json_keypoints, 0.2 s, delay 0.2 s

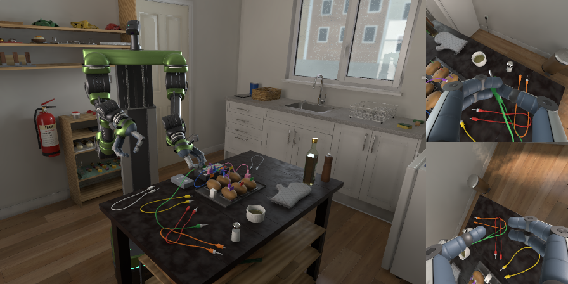R 692 -140 1126, 58 4 -81, -51 -76 -40, 34, tips 0 -26 129, 12 25 130, -12 25 131. L 759 143 1060, 35 61 -71, 78 -61 -13, 0, tips 0 7 128, 12 -1 128, -12 -13 131. Base. Camera 1790 -256 1549, -87 37 -32, 39 92 2
{"right": {"points": [621.9, -144.3, 1223.9, 705.5, -119.4, 1137.2, 678.0, -160.2, 1115.6], "thumb": [0.0, -25.9, 129.2], "index": [11.5, 24.8, 130.4], "middle": [-11.5, 25.0, 130.7]}, "left": {"points": [716.8, 70.2, 1145.3, 766.7, 137.2, 1058.6, 751.1, 149.4, 1061.3], "thumb": [0.0, 7.2, 128.2], "index": [11.5, -1.1, 127.6], "middle": [-11.5, -12.8, 131.2]}, "base": [0.0, 0.0, 0.000]}

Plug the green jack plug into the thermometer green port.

{"right": {"points": [621.8, -143.9, 1224.0, 705.4, -119.1, 1137.2, 677.8, -160.0, 1115.7], "thumb": [0.0, -25.7, 129.5], "index": [11.5, 25.1, 130.5], "middle": [-11.5, 25.1, 130.9]}, "left": {"points": [722.9, 67.6, 1259.4, 769.3, 136.9, 1172.5, 752.9, 148.0, 1174.9], "thumb": [0.0, 2.2, 126.7], "index": [11.5, -0.5, 126.7], "middle": [-11.5, 1.0, 122.7]}, "base": [0.0, 0.1, 0.000]}
